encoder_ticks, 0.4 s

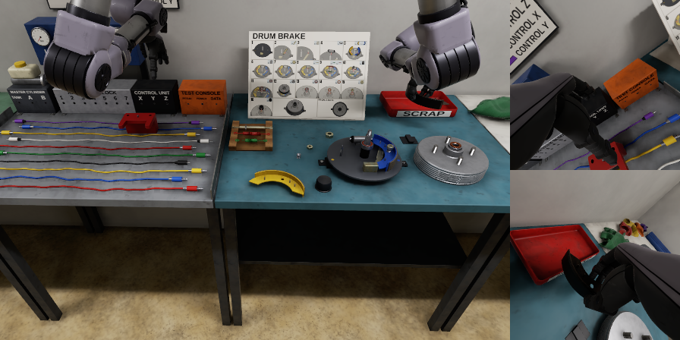R joints -16 24 94 -13 -66 78, 345 -505 125, -1 0 -100, 43 -90 0, 28, tips 15 25 124, 22 68 125, 5 69 125, -12 42 56, -28 39 51. L joints -28 20 129 9 -63 14, 335 328 220, 0 0 -100, -100 0 0, 96, tips 15 12 123, 26 -105 124, 5 -106 125, -16 -106 122, -40 -102 103. Torso joints 706. Base. Camera -688 -7 635, 78 3 -63, 3 -100 -1
1866,2323,3115,1899,1298,2933,28,15,25,124,22,68,125,5,69,125,-12,42,56,-28,39,51,1728,2273,3513,2152,1337,2205,96,15,12,123,26,-105,124,5,-106,125,-16,-106,122,-40,-102,103,706,0,0,2048

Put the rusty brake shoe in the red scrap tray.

2034,2336,2869,2016,1538,2629,13,16,45,118,21,58,123,5,58,122,-12,42,56,-27,39,52,1728,2272,3512,2153,1336,2204,96,15,12,123,26,-105,124,5,-106,125,-16,-106,122,-40,-102,103,706,0,0,2048
